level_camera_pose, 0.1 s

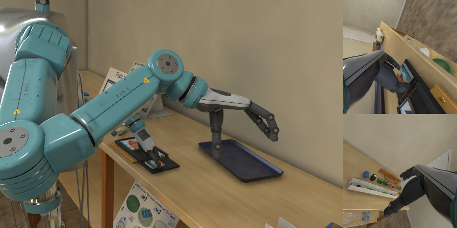R 163 239 600, 41 91 -9, 91 -40 10, 96, tips 15 -12 123, 21 106 124, 4 106 125. L -30 543 1122, 35 91 24, -56 0 83, 32, tips 15 -15 124, 14 -79 125, 7 -45 63. Base. Camera 572, 2 29 96, 100 -7 0
R541560400541591491591460510096t500500500i500500500m500500500 L492636530535591524444500583032t500500500i500500500m500500500 B500500500

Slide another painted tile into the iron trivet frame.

L491637532535591524444500583017t500486498i502514499
